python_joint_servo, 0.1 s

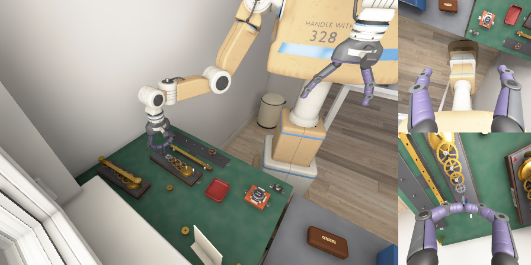R joints 23 18 43 69 -23 -98 21, 354 -560 915, 0 0 -100, 73 -68 -1, 1, tips 0 -11 130, 0 7 131. L joints 118 -14 -93 91 -79 27 -73, 283 -29 1191, 0 0 -100, 0 -100 0, 126, tips 0 75 146, 0 -74 147. Torso joints 671. Base. Camera 822 -237 1448, -73 -25 -64, -31 95 -2
right.servo_j([0.406, 0.315, 0.744, 1.199, -0.407, -1.717, 0.361])
right.gripper.move(0.001)
right.move_thumb(0.000, -0.011, 0.130)
right.move_index(0.000, 0.007, 0.131)
left.servo_j([2.057, -0.248, -1.629, 1.586, -1.376, 0.464, -1.275])
left.gripper.move(0.126)
left.move_thumb(0.000, 0.075, 0.146)
left.move_index(0.000, -0.074, 0.147)
torso.move(0.671)
base.move(0.000, 0.000, 0.000)

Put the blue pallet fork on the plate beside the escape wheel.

right.servo_j([0.406, 0.320, 0.738, 1.183, -0.404, -1.702, 0.362])
right.gripper.move(0.000)
right.move_thumb(0.000, -0.008, 0.128)
right.move_index(0.000, 0.003, 0.128)
